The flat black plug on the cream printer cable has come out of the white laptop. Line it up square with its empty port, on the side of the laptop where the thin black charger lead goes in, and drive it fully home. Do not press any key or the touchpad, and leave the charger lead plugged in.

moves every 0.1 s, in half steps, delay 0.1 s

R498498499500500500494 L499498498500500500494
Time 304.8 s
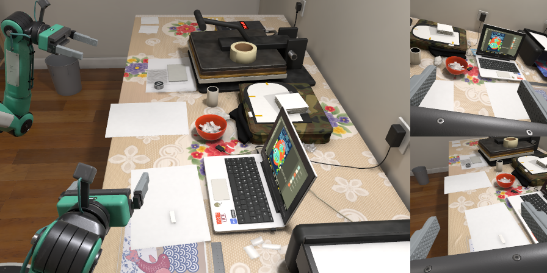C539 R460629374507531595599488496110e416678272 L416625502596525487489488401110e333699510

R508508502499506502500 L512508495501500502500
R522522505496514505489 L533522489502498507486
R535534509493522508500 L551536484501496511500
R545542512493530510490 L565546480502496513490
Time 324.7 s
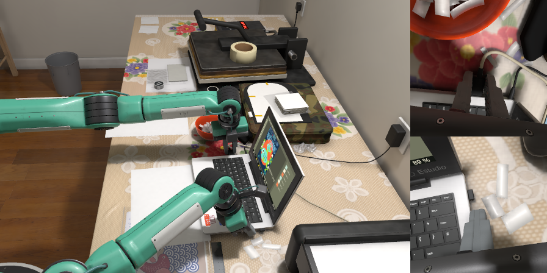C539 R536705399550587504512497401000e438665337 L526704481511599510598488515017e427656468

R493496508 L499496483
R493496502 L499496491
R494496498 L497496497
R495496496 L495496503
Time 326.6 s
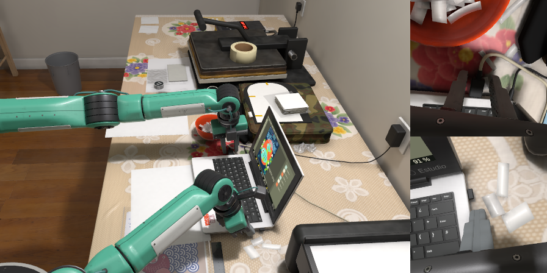C539 R536705399550587507513500401000e438666334 L526704482512599508598487514030e427656469

R483468488 L492460498
R472454483500500500510 L486442498501500496505
R462448480500500500508 L477438499505504491500
R455446482500500500525 L470446503507508485507
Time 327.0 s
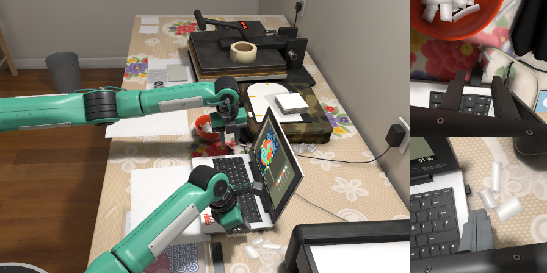C539 R532697397550586507513500401009e439666329 L525695481514599508598485513035e426656473

R441444482 L464452502507512477500e459556571
R431442481502500501524 L458456500509516471508
R431446481e500506460 L456458499511516470500
R436452483499500502509e498506472 L457460497511516470510
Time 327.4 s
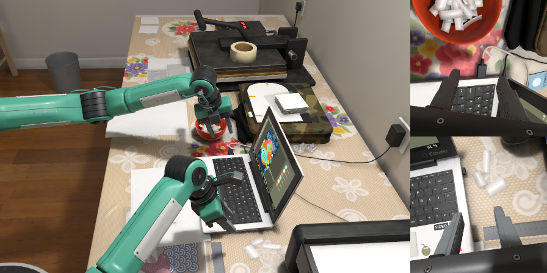C539 R519685393550586507513500401041e440666318 L517685482533594513594467501050e416668490

R448462486 L461462498509516471500
R461470490 L463466499508514475500
R478484495 L470472497508512481500
R493494496500500500500 L478478497507510485500
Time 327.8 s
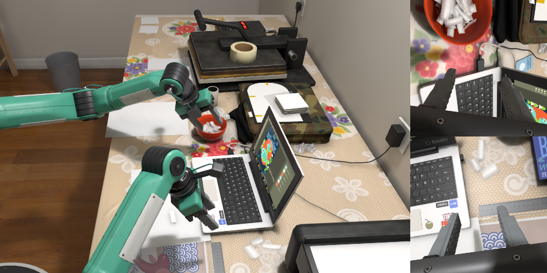C539 R509678390550586507513500401050e440666312 L508677481553584514585449488060e404675503

L488486498
hold
hold
L499498498
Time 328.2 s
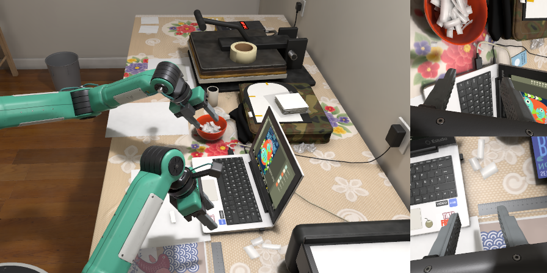C539 R509678390550587507513500401050e440666311 L506675481557581514582445484060e401676506

hold
hold
R499498498
hold
hold
R499498498
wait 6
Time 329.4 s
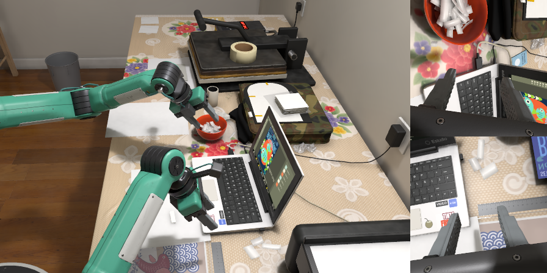C539 R509678390550587507513500401050e440666311 L506675481557581514582445484060e401676506

hold
hold
hold
hold
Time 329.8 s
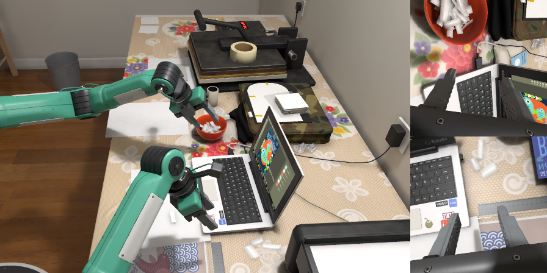C539 R509678390550587507513500401050e440666311 L506675481557581514582445484060e401676506

hold
hold
hold
hold
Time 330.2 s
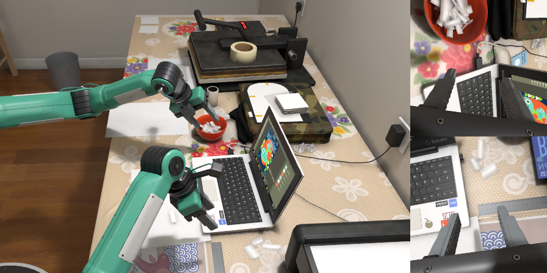C539 R509678390550587507513500401050e440666311 L506675481557581514582445484060e401676506

done
